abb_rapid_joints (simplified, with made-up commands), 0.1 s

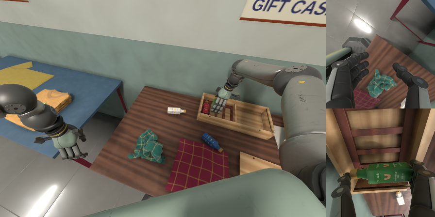R joints 90 47 -124 48 -58 30 -50, 614 -516 902, 6 14 -99, -86 52 2, 126, tips 0 -79 143, 23 74 146, 0 76 145, -23 75 146. L joints 123 58 -131 128 -70 6 -26, 410 301 1015, -1 0 -100, 100 -1 -1, 56, tips 0 38 145, 23 -36 146, 0 -36 146, -23 -36 146. Torso joints 811. Base. Head -12 50. Camera 131 -17 1533, 63 -13 -77, -21 -98 0
T_ROB_R: MoveAbsJ [90.3,46.9,-124.0,47.9,-58.4,29.6,-50.2], v10, fine, tool0;
T_ROB_R: g_MoveTo 126.1;
T_ROB_R: Set_thumb [0.0,-79.1,143.1];
T_ROB_R: Set_index [23.0,74.2,146.3];
T_ROB_R: Set_middle [0.0,76.4,145.2];
T_ROB_R: Set_ring [-23.0,75.3,145.7];
T_ROB_L: MoveAbsJ [122.9,58.3,-131.2,128.3,-70.4,5.6,-25.7], v10, fine, tool0;
T_ROB_L: g_MoveTo 55.8;
T_ROB_L: Set_thumb [0.0,37.9,145.1];
T_ROB_L: Set_index [23.0,-35.6,146.4];
T_ROB_L: Set_middle [0.0,-35.6,146.4];
T_ROB_L: Set_ring [-23.0,-35.6,146.4];
Set_torso [810.7];
Set_base [0.0,0.0,0.0];
Set_head [-12.1,49.9];

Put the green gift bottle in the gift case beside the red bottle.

T_ROB_R: MoveAbsJ [90.2,46.4,-124.3,47.3,-58.4,30.1,-50.8], v30, fine, tool0;
T_ROB_R: g_MoveTo 123.2;
T_ROB_R: Set_thumb [0.0,-63.4,148.8];
T_ROB_R: Set_index [23.0,69.0,148.3];
T_ROB_R: Set_middle [0.0,66.2,148.8];
T_ROB_R: Set_ring [-23.0,69.0,148.3];
T_ROB_L: g_MoveTo 55.3;
T_ROB_L: Set_thumb [0.0,38.0,145.2];
T_ROB_L: Set_index [23.0,-35.9,146.5];
T_ROB_L: Set_middle [0.0,-35.9,146.5];
T_ROB_L: Set_ring [-23.0,-35.9,146.5];
Set_base [0.2,0.1,0.0];
